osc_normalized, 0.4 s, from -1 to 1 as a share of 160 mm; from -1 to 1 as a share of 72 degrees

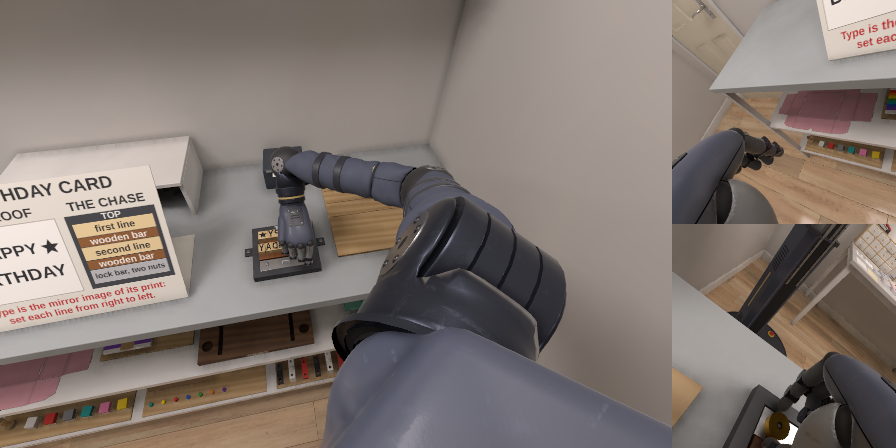R 377 -428 35, 0 1 -100, -65 76 1, 16, tips 15 25 124, 15 69 126, 6 43 74, -10 40 66, -22 39 59. L 610 227 100, 0 0 -100, -100 0 0, 96, tips 15 12 123, 21 -106 124, 4 -106 125, -13 -107 122, -28 -104 102. Base. Head -60 48. Camera 88 -69 655, 33 -58 -75, -87 -50 0

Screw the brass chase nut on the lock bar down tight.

[-0.003, 0.003, -0.002, 0.000, 0.000, 0.000, 1.00, 0.001, 0.024, 0.006, 0.002, -0.041, 0.001, 0.000, 0.000, 0.000, 0.000, 0.000, 0.000, 0.000, 0.000, 0.000, 0.000, 0.000, 0.000, 0.000, 0.000, 0.000, -1.00, 0.000, 0.000, 0.000, 0.000, 0.000, 0.000, 0.000, 0.000, 0.000, 0.000, 0.000, 0.000, 0.000, 0.000, 0.000, 0.000, 0.000, 0.000, 0.000, 0.000]
